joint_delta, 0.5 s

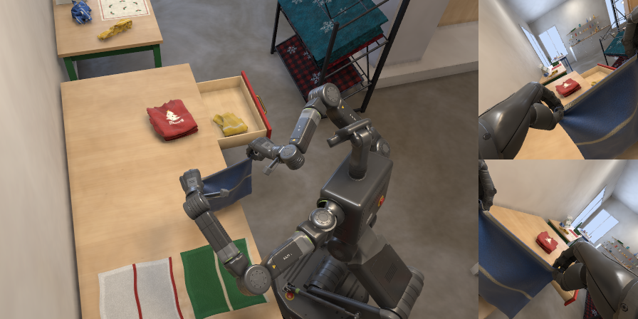R joints 139 -10 -90 97 73 -102 110, 432 139 1057, 37 -6 -93, 92 -14 38, 0, tips 16 44 122, 22 56 125, 4 53 124, -13 51 122, -27 53 110. L joints 97 81 -64 94 124 -57 -21, 525 361 1043, 25 -41 -88, -75 49 -44, 0, tips 15 -46 122, 20 -59 125, 4 -58 124, -12 -54 122, -28 -55 109. Torso joints 172. Base. Camera -104 1069 2383, 33 -52 -78, -80 -60 6

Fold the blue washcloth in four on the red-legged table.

R500500500500500500499500t501513494i499490496m500498499r500500500l500500500 L501500501499500498500500t502487494i500513495m500502499r500500500l500500500 B500500500
